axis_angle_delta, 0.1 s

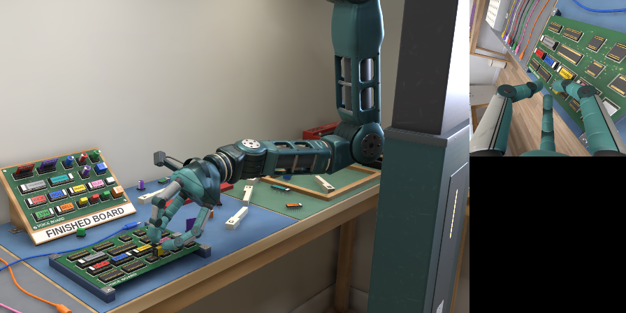R 219 393 59, 13 73 -67, -7 -66 -74, 20, tips 0 -18 152, 16 9 152, -16 9 153. Base. Camera -404 1022 469, 57 -77 -28, -80 -60 2

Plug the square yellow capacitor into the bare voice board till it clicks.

position: 0.0 -0.2 -0.1; rotation: 0.97 -0.23 0.00 2.1; gripper: 2.0; thumb: 0.0 0.0 0.0; index: 0.0 0.1 0.0; middle: 0.0 0.0 0.0
base: 0.0 0.0 0.0
